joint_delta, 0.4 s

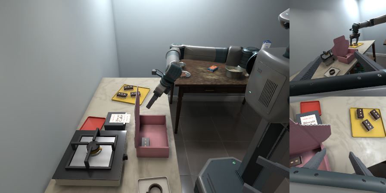R joints 88 31 -88 110 -117 101 108, 655 -168 132, 39 -24 -89, -52 -85 0, 88. L joints -6 38 55 125 -64 79 -41, 424 419 279, 66 -75 -7, -75 -65 -13, 128. Torso joints 707. Base. Camera 754 683 740, -5 -83 -55, -100 7 -1

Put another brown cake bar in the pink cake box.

R497599499465502505514503 L502505501501501498505500 T496 B500500500
